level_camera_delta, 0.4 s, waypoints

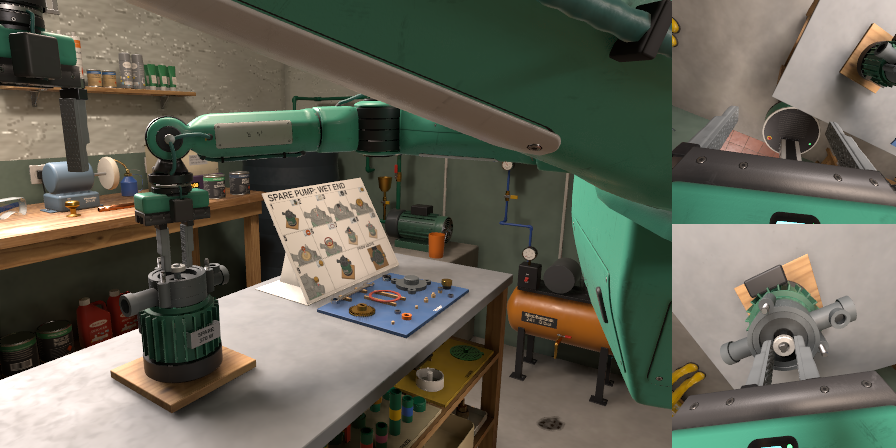R -273 235 787, -1 100 -1, 76 1 65, 26. L -293 40 451, 0 100 0, 34 0 94, 110. Base. Camera 1265, 0 21 98, 100 1 0

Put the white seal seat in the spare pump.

R499511500500500500495 L500500500500500500500 B500500500
